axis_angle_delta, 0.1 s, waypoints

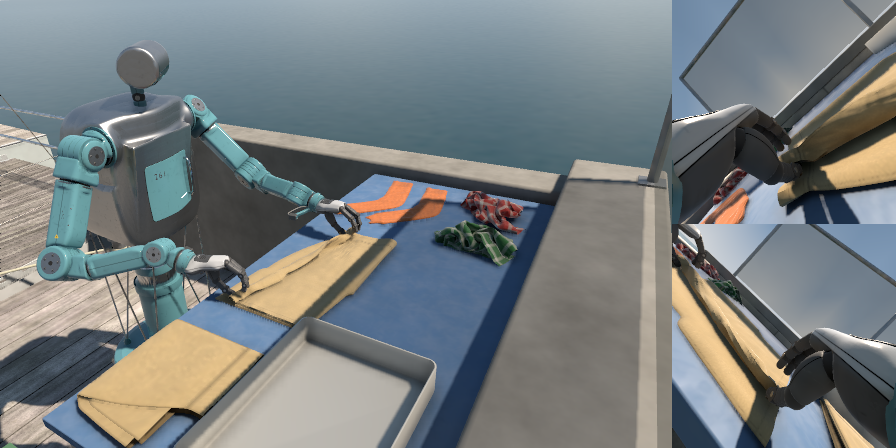R 561 -285 37, 57 9 -82, 81 13 57, 32, tips 15 23 124, 21 70 125, 4 70 125. L 733 114 35, 64 -10 -77, -76 12 -64, 32, tips 15 -23 125, 21 -70 125, 4 -70 125. Base. Camera 1195 -1152 752, -33 83 -46, 93 36 -3

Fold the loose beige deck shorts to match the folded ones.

right position: 0.0 0.1 0.0; gripper: 3.2; thumb: 0.0 0.0 0.0; index: 0.0 0.0 0.0; middle: 0.0 0.0 0.0
left position: 0.0 0.0 0.0; gripper: 3.2; thumb: 0.0 0.1 0.0; index: 0.0 0.0 0.0; middle: 0.0 0.0 0.0
base: 0.0 0.0 0.0
